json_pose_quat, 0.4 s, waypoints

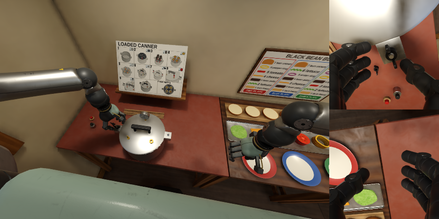R 355 -295 1008, 1 0 -100, 6 100 1, 45, tips 0 -30 145, 23 32 147, 0 32 147, -23 33 147. L 439 333 982, 3 -2 -100, -91 42 -4, 41, tips 0 32 145, 23 -27 146, 0 -27 147, -23 -26 147. Base. Camera 128 12 1587, 59 10 -80, 16 -99 0
{"right": {"position": [0.355, -0.295, 1.008], "rotation": [0.005, 0.029, 1.000, 0.002], "gripper": 0.045, "thumb": [0.000, -0.030, 0.145], "index": [0.023, 0.032, 0.147], "middle": [0.000, 0.032, 0.147], "ring": [-0.023, 0.033, 0.147]}, "left": {"position": [0.439, 0.333, 0.982], "rotation": [0.008, -0.538, 0.843, -0.017], "gripper": 0.041, "thumb": [0.000, 0.032, 0.145], "index": [0.023, -0.027, 0.146], "middle": [0.000, -0.027, 0.147], "ring": [-0.023, -0.026, 0.147]}, "base": [0.000, 0.000, 0.000]}

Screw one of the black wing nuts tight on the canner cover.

{"right": {"index": [0.023, 0.033, 0.147], "middle": [0.000, 0.032, 0.146]}, "left": {"position": [0.426, 0.328, 0.982], "rotation": [0.005, -0.538, 0.843, -0.009], "gripper": 0.038, "thumb": [0.000, 0.028, 0.145]}}
